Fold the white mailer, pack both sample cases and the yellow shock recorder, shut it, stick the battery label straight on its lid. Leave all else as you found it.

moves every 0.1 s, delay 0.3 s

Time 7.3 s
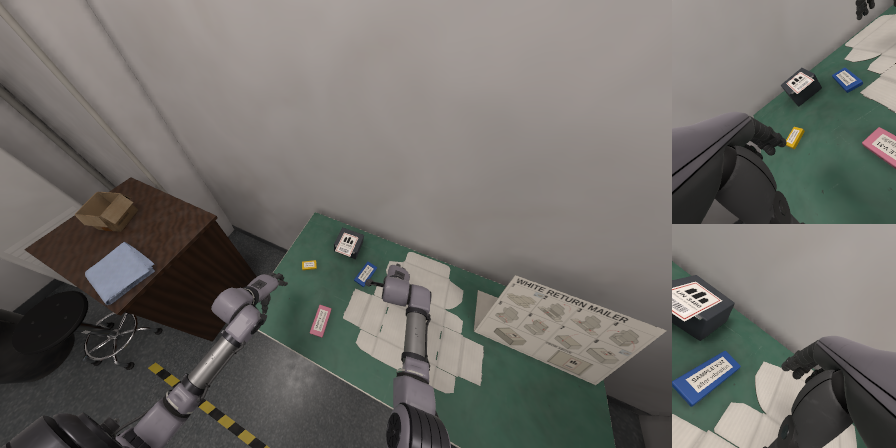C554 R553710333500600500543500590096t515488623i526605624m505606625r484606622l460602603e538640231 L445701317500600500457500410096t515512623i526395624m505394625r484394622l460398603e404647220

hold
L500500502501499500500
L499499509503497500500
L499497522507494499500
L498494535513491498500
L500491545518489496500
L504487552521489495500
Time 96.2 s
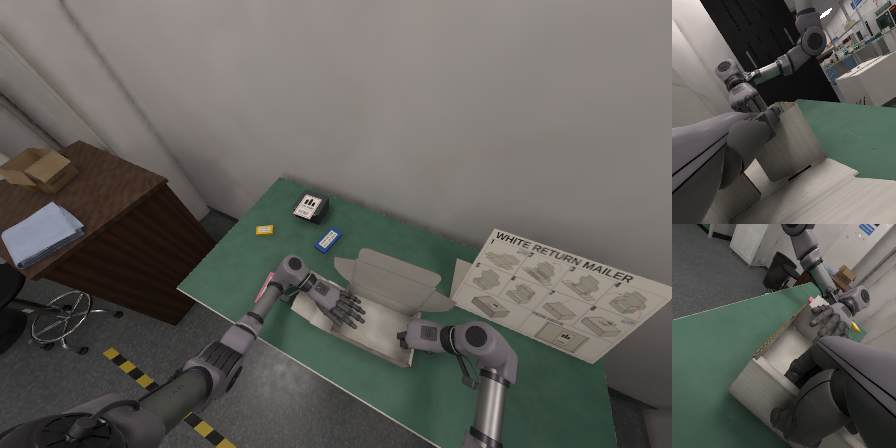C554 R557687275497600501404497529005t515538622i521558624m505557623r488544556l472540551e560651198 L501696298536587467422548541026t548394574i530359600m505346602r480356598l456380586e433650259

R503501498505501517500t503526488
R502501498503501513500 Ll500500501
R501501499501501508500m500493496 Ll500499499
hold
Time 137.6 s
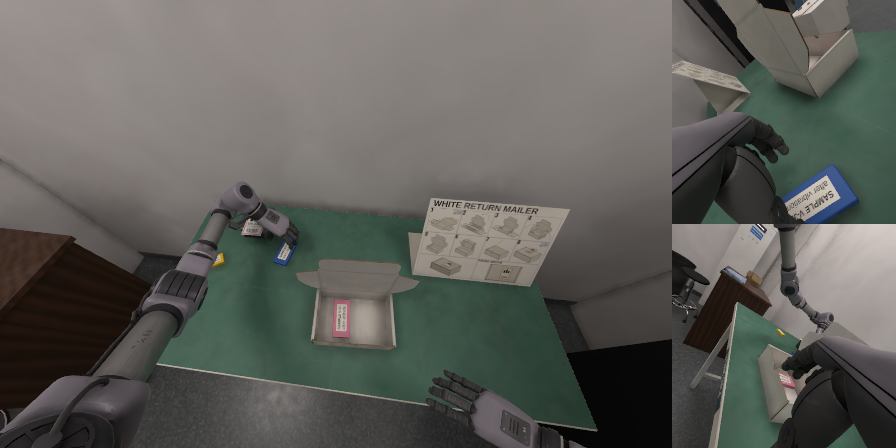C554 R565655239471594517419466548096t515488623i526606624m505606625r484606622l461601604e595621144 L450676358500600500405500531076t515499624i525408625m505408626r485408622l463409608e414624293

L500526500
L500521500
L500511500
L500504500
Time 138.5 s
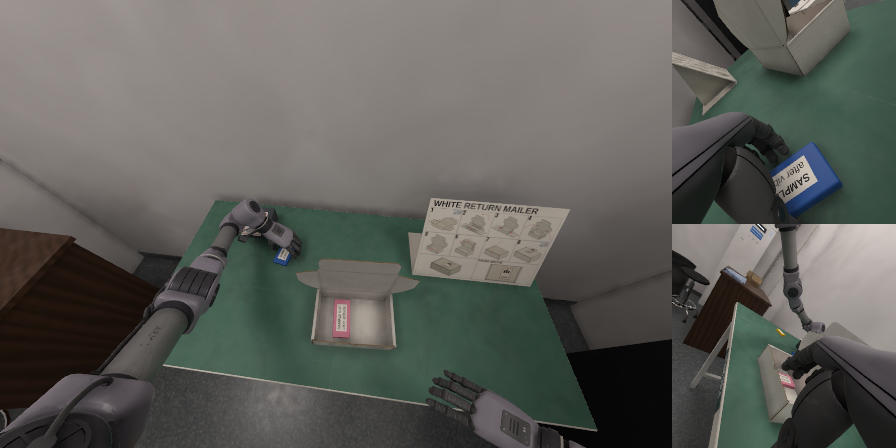C554 R565655239471594517419466548096t515488623i526606624m505606625r484606622l461601604e595621144 L451694358500600500405500532076t515499624i525408625m505408626r485408622l463409608e420624295

Lt500495500i499505500m500505500r500505500l501505500
Lt500495500i500505500m500505500r500505500
Lt500495500i500505500m500505500r500505500l501505500
Lt500495500i500505500m500505500r500505500l501505500
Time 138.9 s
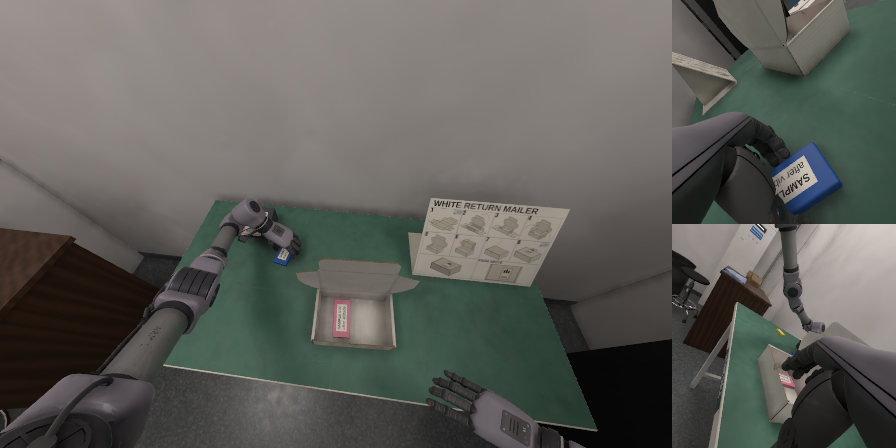C554 R565655239471594517419466548096t515488623i526606624m505606625r484606622l461601604e595621144 L451694358500600500405500532063t515493624i524415625m505414626r486414622l464415609e420624295

Lt500496500i500505500m500505500r500505500l501505500
Lt500501500i500499500m500502500r500505500l501505500
Lt500494500i500502500r500502500
Lt501488499i500504500m500501499
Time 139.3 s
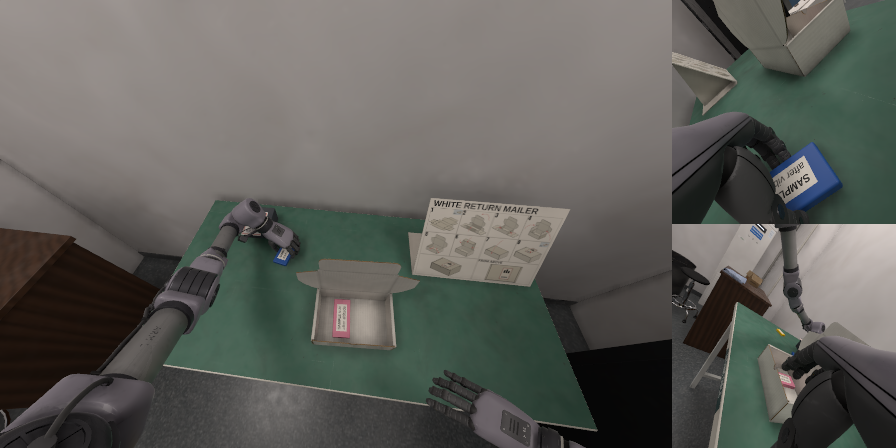C554 R565655239471594517419466548096t515488623i526606624m505606625r484606622l461601604e595621144 L451694358500600500405500532054t515489624i523420625m505420626r486420622l465421609e420624295

Lt501483498i499507499m500503499r500501500
hold
Lt500484498i499509499m500506499l500501500
Lt500485498
Ll500501500
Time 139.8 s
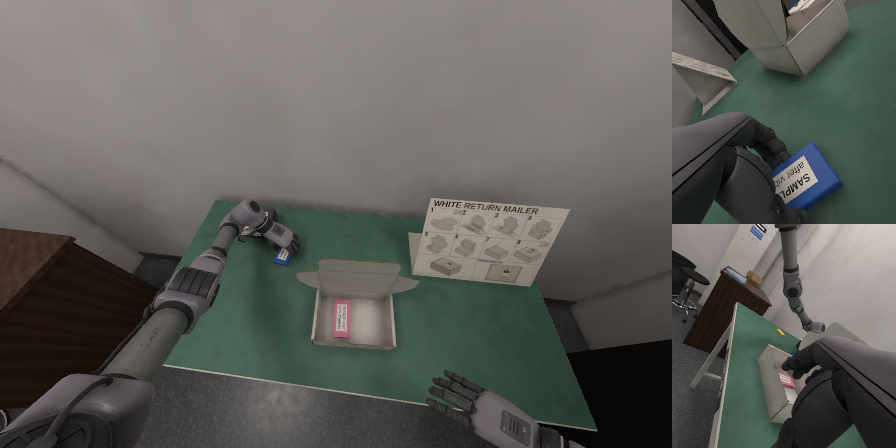C554 R565655239471594517419466548096t515488623i526606624m505606625r484606622l461601604e595621144 L451694358500600500405500532052t515487624i523421625m505420625r486421622l466425609e420624295

Lm500505499
hold
hold
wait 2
L499500501
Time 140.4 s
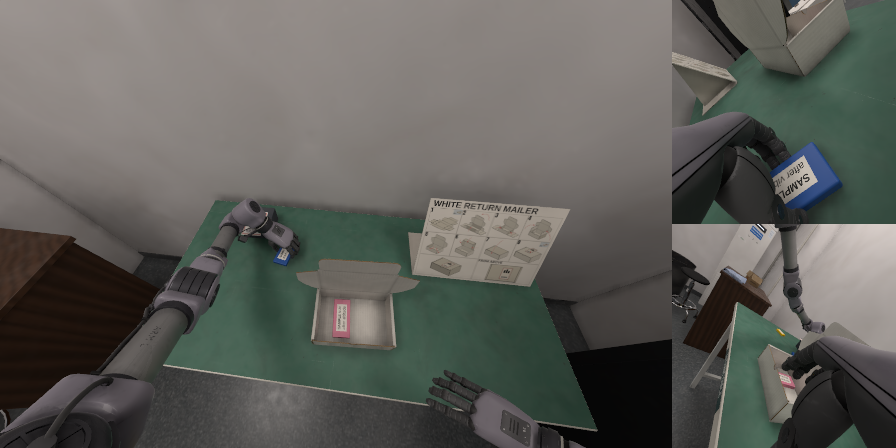C554 R565655239471594517419466548096t515488623i526606624m505606625r484606622l461601604e595621144 L451694358500600500405500532051t515487624i523421625m505421625r486421622l466426609e420624295

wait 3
L499483495
L498468487
L496470473500498500500
L495479462499495499500
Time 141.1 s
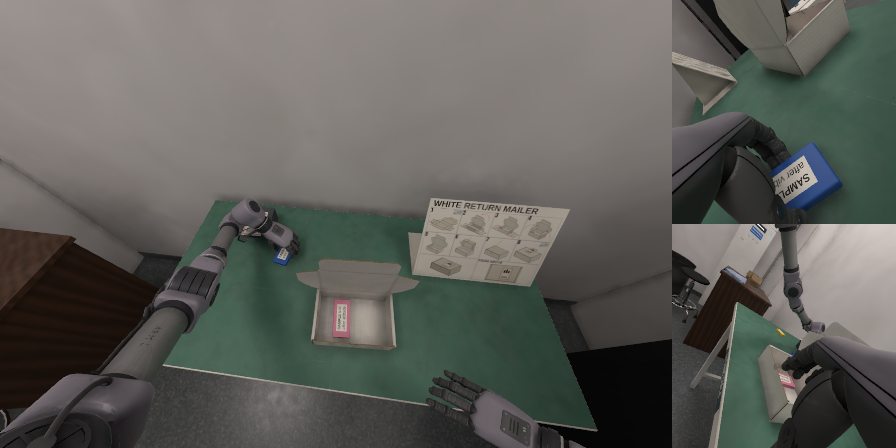C554 R565655239471594517419466548096t515488623i526606624m505606625r484606622l461601604e595621144 L451694358500600500405500532051t515487624i523421625m505421625r486421622l466426609e420623295

L496485452499494499500
L497488450499494499500
L499489448499494499500
L501489449499493499500
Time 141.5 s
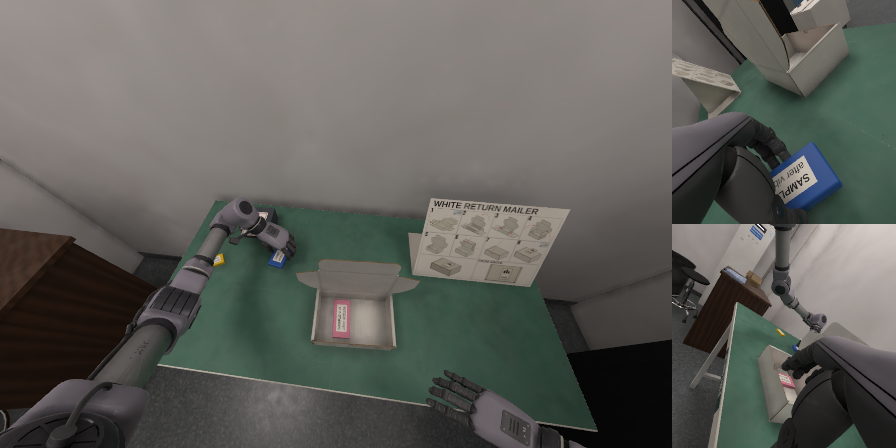C554 R565655239471594517419466548096t515488623i526606624m505606625r484606622l461601604e595621144 L449682348500600500404500528051t515487624i523421625m505421625r486421622l466426609e407630283

L505488449499493499500
L509488450499493499500
L515487452499492499500
L521486455499491499500
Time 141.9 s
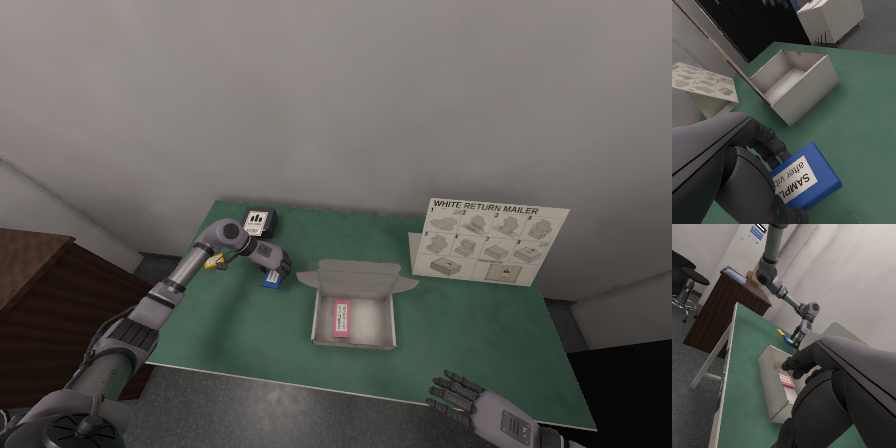C554 R565655239470594517419466548096t515488623i526606624m505606625r484606622l461601604e595621144 L449677326500600500402500519051t515487624i523421625m505421625r486421622l466426609e388630266

L527486461500491499500
L535486464500491499500
L541488472499492499500
L546489480499492500500
